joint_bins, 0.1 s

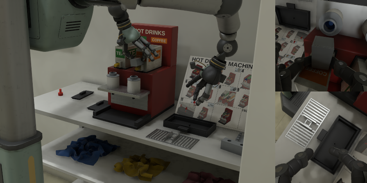R joints 83 49 -105 72 -72 26 72, 525 -322 151, -21 35 -91, 75 65 8, 28, tips 0 -24 144, 23 102 129, 0 22 146, -23 103 129. L joints 104 17 -108 111 -59 -12 100, 519 -32 276, 31 -23 -92, -9 96 -27, 25, tips 0 22 144, 23 -81 144, 0 -21 146, -23 -78 145. Torso joints 843. Base. Camera -630 -861 576, 77 56 -30, 59 -81 2

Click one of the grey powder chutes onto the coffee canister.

128 128 128 128 128 128 128 58 128 128 128 128 128 128 128 128 128 128 128 128 129 122 128 125 123 130 131 21 128 128 128 128 128 128 128 128 128 128 128 128 128 128 128 128
